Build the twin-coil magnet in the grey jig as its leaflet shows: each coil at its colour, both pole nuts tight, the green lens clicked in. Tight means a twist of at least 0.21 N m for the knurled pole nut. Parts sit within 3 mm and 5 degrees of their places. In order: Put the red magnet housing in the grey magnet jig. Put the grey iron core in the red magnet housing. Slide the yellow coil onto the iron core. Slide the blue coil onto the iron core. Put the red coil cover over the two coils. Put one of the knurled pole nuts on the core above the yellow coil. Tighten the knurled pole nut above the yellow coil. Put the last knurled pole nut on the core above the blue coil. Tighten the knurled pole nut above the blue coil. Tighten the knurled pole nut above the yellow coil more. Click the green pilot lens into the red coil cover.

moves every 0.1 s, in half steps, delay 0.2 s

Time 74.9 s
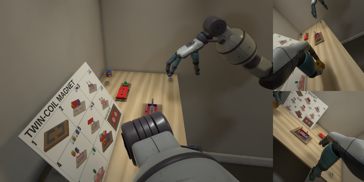C533 R560606457501600500400501492119t521486652i530630654m506630655e681612463 L512617345500600499510499401015t521467653i523417655m509445579e544548211

L515466619500462500500
L514470620502462501500
L514478623501462503500e452526618
L514486623501460503500e455526629
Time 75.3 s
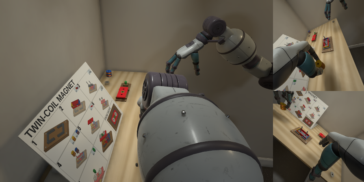C533 R560606458501600500400501492119t521486652i530630654m506630655e680612463 L515609369501600499536499407015t521467653i523417655m509444578e533551231

L515492626499460502500e461528638
L514500623499460502500e471532641
L513502613501464503500e482526634
L512510596501468503500e492524617
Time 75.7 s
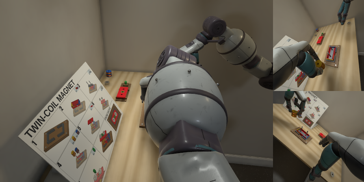C533 R560606458501600500400501492119t521486652i530630654m506630655e680612463 L518607395501600499562498421015t521467653i523417655m509444578e525557259

L509518566501478503500e499522583
L507524539501488503500
L502524515
L500514504
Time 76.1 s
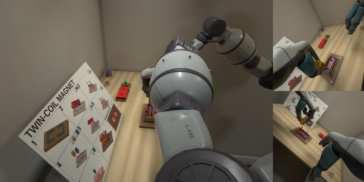C533 R560606458501600500400501492119t521486652i530630654m506630655e681612463 L520610411501600499574499433015t521467653i523417655m509444578e524561277

L499508497500500500500
L501504498
hold
Lt503486497
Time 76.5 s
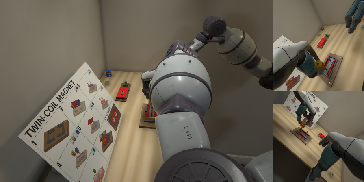C533 R560606458501600500400501492119t521486652i530630654m506630655e680612463 L519612411501600499575499433015t521467653i523417655m509444578e524562278

hold
L500500500
L500502500
L499504502
L500508500
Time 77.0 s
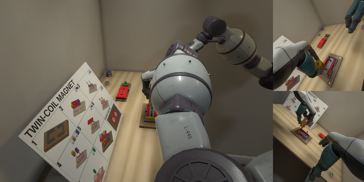C533 R560606458501600500400501492119t521486652i530630654m506630655e681612463 L519612411501600499575499433015t523467653i523417655m509444578e524563278

L500508500
L500506500
L500504500
L500504500
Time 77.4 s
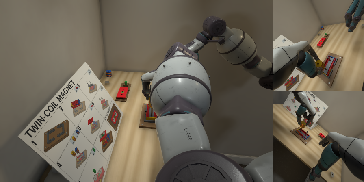C533 R560606458501600500400501492119t521486652i530630654m506630655e681612463 L519614411501600499575499433015t523467653i523417655m509444578e525564278

L500504500
L500504500
hold
L500502500
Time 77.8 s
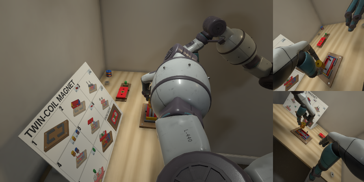C533 R560606458501600500400501492119t521486652i530630654m506630655e681612463 L519615411501600499575499433015t523467653i523417655m509444578e525564278

hold
hold
hold
L500506500t501486497
L500512500
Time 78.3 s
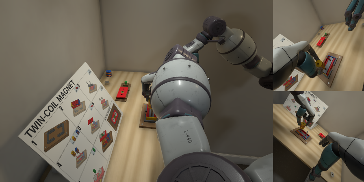C533 R560606458501600500400501492119t521486652i530630654m506630655e681612463 L519616411501600499575499433015t523467653i523417655m509444578e525564278

L500522500
L500526500
L501532498e504510498
L500532500
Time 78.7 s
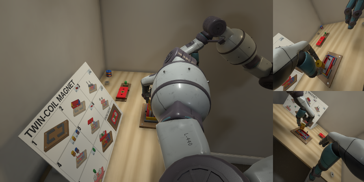C533 R560606458501600500400501492119t521486652i530630654m506630655e681612463 L519620411501600499575499433015t522467653i523417655m509444578e526567278

L500528500
L500526500
L500518500
L500514500
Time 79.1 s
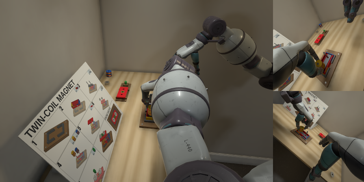C533 R560606458501600500400501492119t521486652i530630654m506630655e681612463 L519626411501600499574499433015t522467653i523417655m509444578e527569278

L500510500
L500506500t500489498i501510498
L502502501t500496499i500503499
Lt500501500i500499500
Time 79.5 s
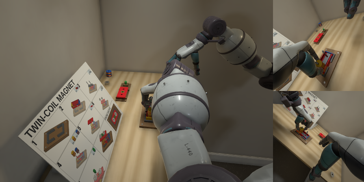C533 R560606458501600500400501492119t521486652i530630654m506630655e681612463 L519629411501600499575499433016t522467653i523417655m509444578e528571278

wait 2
Lt500501500i500499500
Lt501503500i500497500
Lt500508500i499493500m500501504
Lm500501507
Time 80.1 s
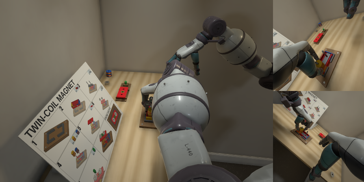C533 R560606458501600500400501492119t521486652i530630654m506630655e681612463 L519629411501600499575499433020t522469654i523414655m509444578e528571278

Li499497500m500499509
Lm500500508
Lm500500507
Lm500501505
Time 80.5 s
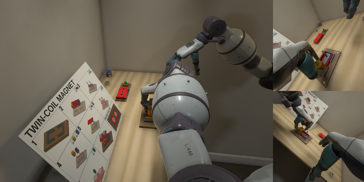C533 R560606458501600500400501492119t521486652i530630654m506630655e681612463 L519629411501600499575499433029t522476654i522408655m509445588e528571278

L500498500
L500494500
L500484500
L500476500
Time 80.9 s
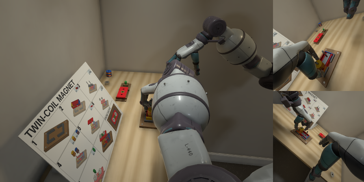C533 R560606458501600500400501492119t521486652i530630654m506630655e681612463 L519628411501600499575499433029t522476654i522408655m509446592e527571278

L498468499e491478499
L499464497
L500462500
L502470501
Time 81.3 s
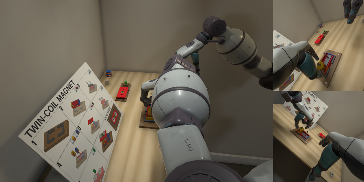C533 R560606458501600500400501492119t521486652i530630654m506630655e681612463 L519622411500600499575499433029t522476654i522408655m509446592e526567278

L500482500
hold
hold
hold
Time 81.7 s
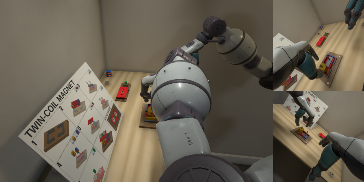C533 R560606458501600500400501492119t521486652i530630654m506630655e681612463 L519618411501600499575499433029t522476654i522408655m509446592e525565278

Rm500499500
Ri497500500m500482500
Ri494500500m500450485
Ri493500499m502434457
Ri495500499m503447443
Rm503476456
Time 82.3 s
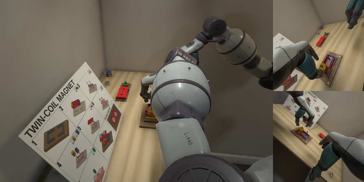C533 R560606458501600500400501492104t521486652i526629653m506593647e681612463 L519618411501600499575499433029t522476654i522408655m509446592e525565278

hold
Rm500499494
hold
hold
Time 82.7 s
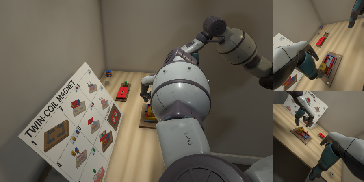C533 R560606458501600500400501492085t521486652i522629653m509555594e681612463 L519618411501600499575499433029t522476654i522408655m509446592e525565278

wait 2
R489500507t500501500i499491502 L502494489
R474502517500502500500t500505501i499488502 L504486474
R450506533497506501500t500508501i500486501 L508472449500496500500
R428510545496514500500t500510501i500489500e437500508 L513464428500494500500e499480436
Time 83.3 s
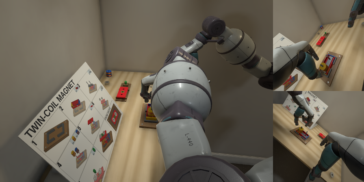C533 R558606459501600500400501493079t522488652i521621654m508555593e678611464 L520616409500600499575499433029t522476654i522408655m509446592e525565275

R407510558493524500500t500510500i500490500e416504503 L517458405500488500500e502476419
R392510566490534501500t500510500i500490500e403504498 L521458389500482500500e507478406
R388512570489544503500t500510500i500489500e399506490 L523464376500478500500e516482400
R387514572488552504500t500511500i500489500e398508480 L525472373498476499500e523486397
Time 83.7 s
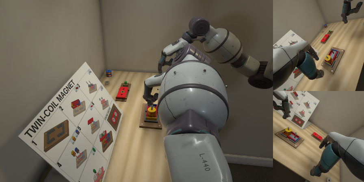C533 R539608471501600494400501509059t522501653i521607654m508555593e662612465 L523608390500600500580500440029t522476654i522408655m509446592e526561259

R387514572487558506500t500511500i500494500e398508471 L524484375498476499500e529490401
R387514572488562509500t500511500i500495500e400506465 L523494385498480499500e535490404
R388516570488566512500t500511500i500496500 L518504404497486498500e533490415
R389518571489568514500t500502500i500496500m500500499 L514510422497492498500e531492430
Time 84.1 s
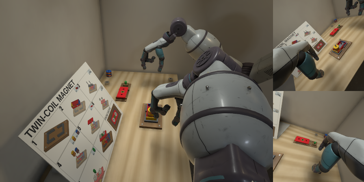C533 R515611486494598484412502547041t522514653i521597654m508555593e639612460 L528604364499600501589501454029t522476654i522408655m509446592e533559237

R393520569491570515500t501511499i502485498m500500497 L509508447498496499500
R398520565492572516500t499500500i500499500m500499500 L505506468
R400520561493572519500t500503500m500500501 L504502486
R404524559495572520500 L503502495
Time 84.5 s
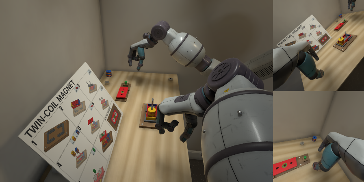C533 R492614500475595482445502583027t522523653i523587654m509554591e618611450 L531605352499600500590501457029t522476654i522408655m509446592e538558225

R407526554499572521500t500501500
R412528549502570520500
R424528541504560516500
R439528531506550513500
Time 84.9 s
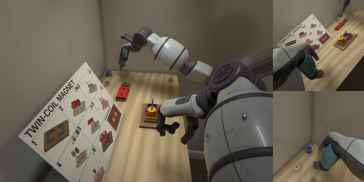C533 R471619513456590495492502600031t522523653i522593654m509555593e597605439 L531606351500600500590500457029t522476654i522408655m509446592e538558225

R459530522505536510500
R475530511505522508500
R490524505502512504500
R497514501
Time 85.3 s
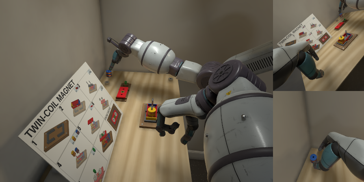C533 R461624518450586509518500598031t522523653i522593654m509555593e586598435 L531606351500600500590500457029t522476654i522408655m509446592e538558225

R500508500
hold
hold
hold
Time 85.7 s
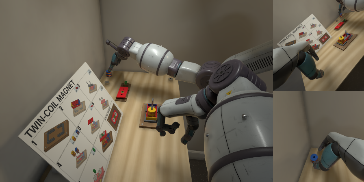C533 R461626519450586510520500598031t522523653i522593654m509555593e585598434 L531605351500600500590500457029t522476654i522408655m509446592e538558225

R496508502
R491518504
R487524506
R484528504
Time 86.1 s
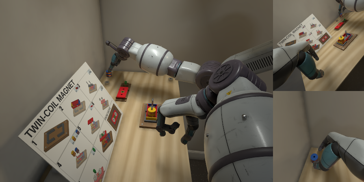C533 R460628519450586510520500598031t522523653i522593654m509555593e585597434 L531605351500600500590500457029t522476654i522408655m509446592e538558225

R484526504
R487522502
R492516502
R493512500t500501500i500499500
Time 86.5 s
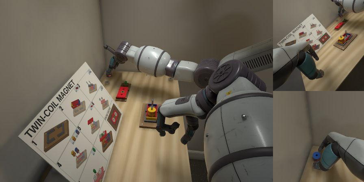C533 R457634520450586510520500598031t522523653i522593654m509555593e582594435 L531606351500600500590500457029t522476654i522408655m509446592e538558225

R495508501
Rt501508499i501493499m500500498
R499502502t500501500i500499500m500499500
Rt500502500i500498500m500500501
